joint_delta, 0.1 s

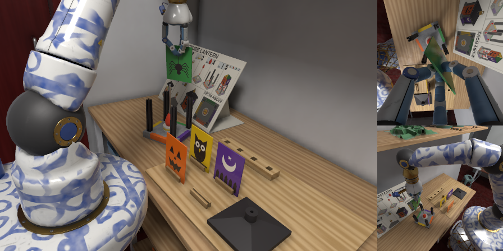R joints -23 29 20 71 -10 76 70, 494 319 309, 7 6 -100, 89 -45 4, 0, tips 0 -6 146, 9 5 146, -5 3 146. Torso joints 515. Base. Camera 36 -435 496, 50 73 -46, 84 -54 5

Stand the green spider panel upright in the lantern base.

R462588480388491570562509t500516491i480488485m519489485 B500500500
